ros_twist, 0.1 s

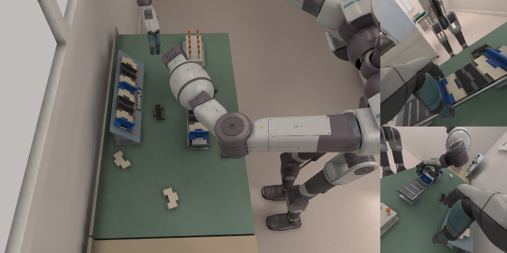R 764 -455 205, -1 0 -100, -13 99 0, 94, tips 21 0 153, 30 115 155, 6 115 155. L 574 -216 94, 9 0 -100, 100 0 9, 95, tips 22 0 153, 30 -116 155, 6 -116 154. Base. Camera 649 669 1282, -3 -53 -85, -100 3 1

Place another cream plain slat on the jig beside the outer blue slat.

right_twist: {linear: {x: 0.000, y: 0.000, z: 0.000}, angular: {x: 0.00, y: 0.00, z: 0.00}}
right_gripper: {position: 0.094}
right_thumb: {thumb_x: 0.000, thumb_y: 0.000, thumb_z: 0.000}
right_index: {index_x: 0.000, index_y: 0.000, index_z: 0.000}
right_middle: {middle_x: 0.000, middle_y: 0.000, middle_z: 0.000}
left_twist: {linear: {x: -0.002, y: 0.003, z: 0.022}, angular: {x: 0.00, y: 0.00, z: 0.00}}
left_gripper: {position: 0.095}
left_thumb: {thumb_x: 0.000, thumb_y: 0.000, thumb_z: 0.000}
left_index: {index_x: 0.000, index_y: 0.000, index_z: 0.000}
left_middle: {middle_x: 0.000, middle_y: 0.000, middle_z: 0.000}
cmd_vel: {linear: {x: 0.000, y: 0.000}, angular: {z: 0.00}}
